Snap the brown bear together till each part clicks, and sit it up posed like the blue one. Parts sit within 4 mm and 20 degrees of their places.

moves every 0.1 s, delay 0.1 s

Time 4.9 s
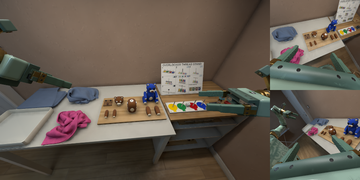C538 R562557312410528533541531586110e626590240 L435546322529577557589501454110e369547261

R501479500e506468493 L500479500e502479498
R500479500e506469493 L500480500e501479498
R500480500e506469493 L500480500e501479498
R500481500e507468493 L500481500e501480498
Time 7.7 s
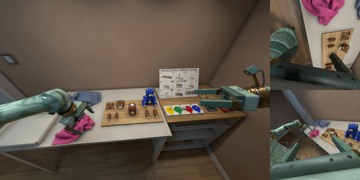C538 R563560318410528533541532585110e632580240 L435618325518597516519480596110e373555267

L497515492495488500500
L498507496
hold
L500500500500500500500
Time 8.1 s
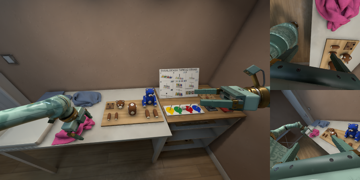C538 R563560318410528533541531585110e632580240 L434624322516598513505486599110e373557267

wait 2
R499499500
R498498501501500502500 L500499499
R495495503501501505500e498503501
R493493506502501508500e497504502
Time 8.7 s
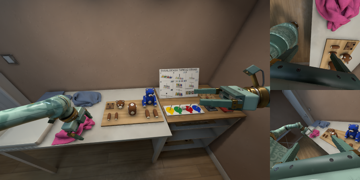C538 R562560319409526534541532586110e632580240 L434624322517598513505486599110e373557267

R491490508502501510500e495506505
R489488511502501513500e493510507
R487485514503502516500e492511509
R487483518502503519500e491513510
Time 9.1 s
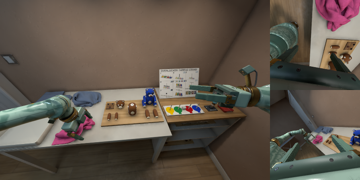C538 R558555323407510535536536586110e630583242 L434624322516598513505486599110e373557267

R488482521501504522500e489513511
R488482524500506524500e486515512
R489483527498507525500e484515514
R489486532495509526500e483516516
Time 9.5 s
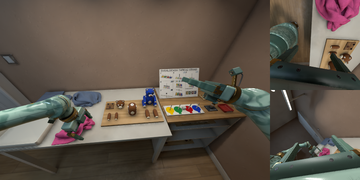C538 R553548332411481541529545584110e626588247 L434624322516598513505486599110e373557267

R489490536491510526500e481515518
R489498540488511525500e479515519
R486507542484511524500e476514521 L500499500
R481518544480512521500e475513522
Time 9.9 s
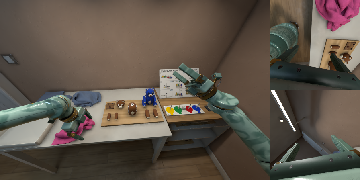C538 R548545348429457556519565573110e618594255 L434624322516598513505486599110e373557267

R475529542477511517500e474510523
R467541540473510513500e472508524
R459550534470509509500e470506525
R451559525468507503500e469504525
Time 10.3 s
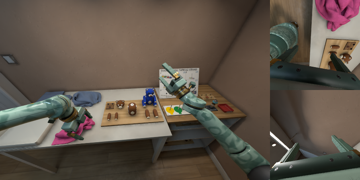C538 R533561367450471581509592538110e603600267 L434624322516598513505486599110e373557267

R446564514467506498500e468502525
R442565503467503493500e467500525
R440566492467500489500e465498524
R441563480468497485500
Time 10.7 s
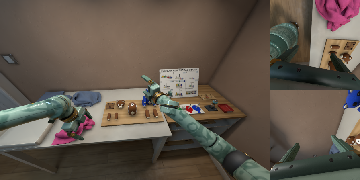C538 R513584371454509588515599498110e593601275 L434624322516598513505487599110e373557267

R445557470471495481500
R449551461473492478500
R455544456476490476500
R462536452479487475500
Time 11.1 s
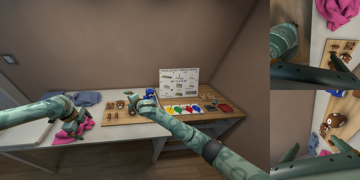C538 R490608358457555572543582463110e577599283 L434624322516598513505486599110e373557267

R470528452483485475500e467488514
R477521453486484475500e469486513
R483516456489484475500e469487510
R488510460491484476500e470488508
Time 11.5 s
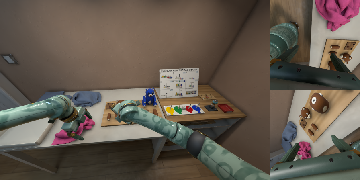C538 R478620338470582548576551461110e563594289 L434624322516598513505486599110e373557267

R492506466493484478500
R495502472495484480500
R497500476497485482500
R497498481498487484500
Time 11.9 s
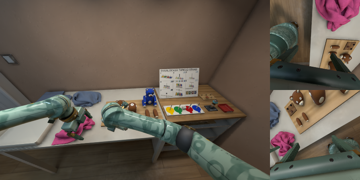C538 R475622324488593536595521478110e552590291 L434623322516598513505486599110e373557267

R498498485499489487500
R499497489499491490500
R500498492500494493500
R500498495500496495500
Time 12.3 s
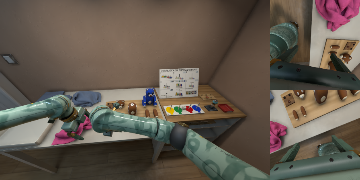C538 R474621319500594534600503492110e545586292 L434623322517598513505486599110e373557267

hold
hold
hold
B501500500
B503500501
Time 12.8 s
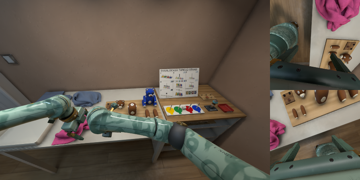C538 R474621318502594534600500495110e544585293 L434623322517598513505486599110e373557267

B506499502
R500500500 B510499504
B514499505
B517499506
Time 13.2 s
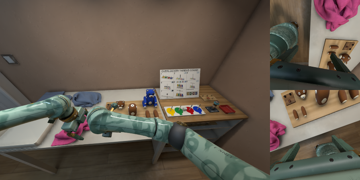C538 R474621318502594534600500495110e544585292 L434623322516598513505486599110e373557267

B520498507
B523498508
B525498509
B526498509
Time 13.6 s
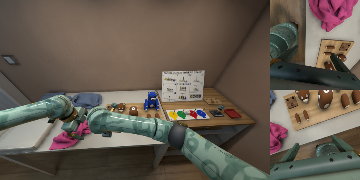C538 R474621318502594534600500495110e543585293 L434623322516598513505486599110e373557267

B528498510
B530498510
B531498511
B531498511
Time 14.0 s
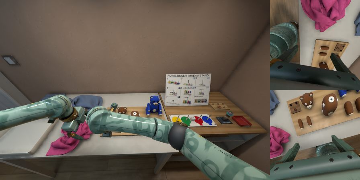C538 R474621318502594534600500495110e544585291 L434623322517598513505486599110e373557266

B531498511
B530498511
B529498510
B528498509
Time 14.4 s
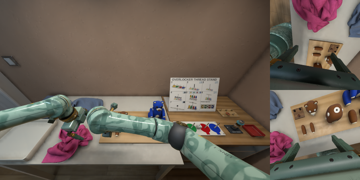C538 R474621318502594534600500495110e544585291 L434624322517598513505487599110e373557266

B527498509
B524498509
B522498508
B519498507
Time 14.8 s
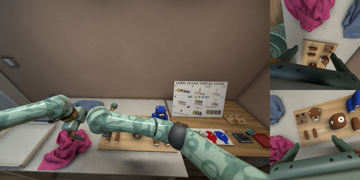C538 R474621318502594534600500495110e544585291 L434624322517598512505487599110e373557266

B516499506
B513499504
B510499503
B506499502
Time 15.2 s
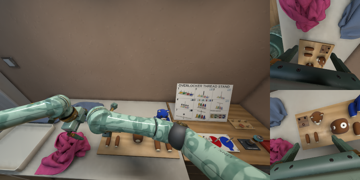C538 R474621318502594534600500495110e544585292 L434624322517598512505487599110e373557266

hold
hold
hold
hold
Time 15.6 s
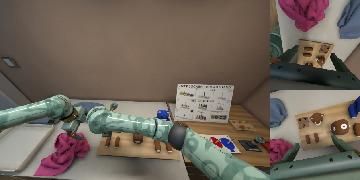C538 R474621318502594534600500495110e544585293 L434623322517598513505486599110e373557267

hold
R500506500
R500513501500500500460
R500526503500500500460
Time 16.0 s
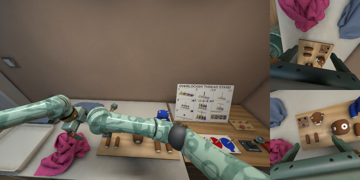C538 R474624318502594534600500495101e544586292 L434623322517598513505486599110e373557267

R501537504500500500460
R501546504500500500470
R500547505
R500541504
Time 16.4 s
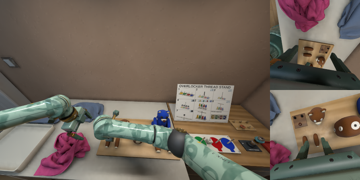C538 R474639320502594534600499495042e544590289 L434623322516598513505486599110e373557267

R500532503
R500519502
R500509500
hold
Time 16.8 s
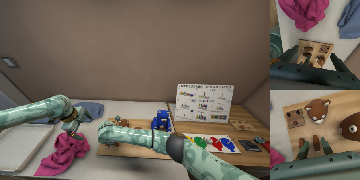C538 R474650321502594534600500495042e543593286 L434623322517598513505486599110e373557267

hold
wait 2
R501502502
R501506503501500501500
R501512505
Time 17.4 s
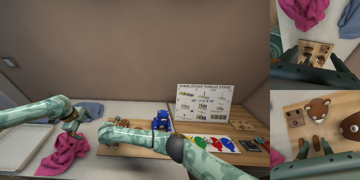C538 R474651321502594534600500495042e543594286 L434623322517598513505486599110e373557267

R501516506
R501516506
R500514505
R500510503
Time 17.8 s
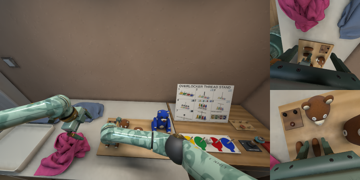C538 R474657324501594535600500495042e542594285 L434623322517598513505486599110e373557267

R500505502
hold
hold
hold
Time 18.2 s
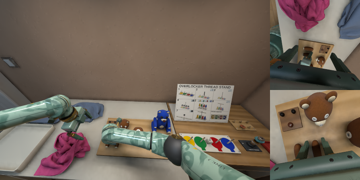C538 R474660325501594535600501495042e541594285 L434623322517598513505486599110e373557267

hold
R500500500501500500460
R500500500501500500460
R500500499500500500477
hold
